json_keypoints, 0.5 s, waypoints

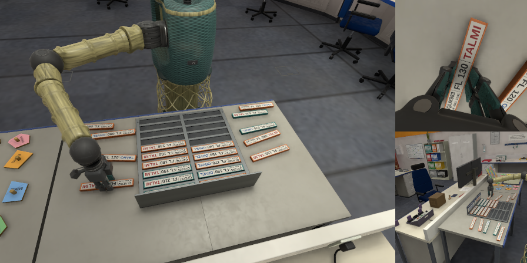R 795 -498 26, 1 0 -100, -99 12 -1, 29. Base. Camera 1237 -272 817, -61 20 -77, 25 97 5
{"arm": {"points": [794.5, -498.8, 145.6, 819.9, -501.5, 25.7, 770.8, -495.5, 25.4]}, "base": [0.0, 0.0, 0.000]}

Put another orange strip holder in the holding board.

{"arm": {"points": [780.2, -479.0, 188.7, 800.7, -481.2, 68.9, 761.4, -476.4, 68.6]}, "base": [-0.1, 0.0, 0.000]}
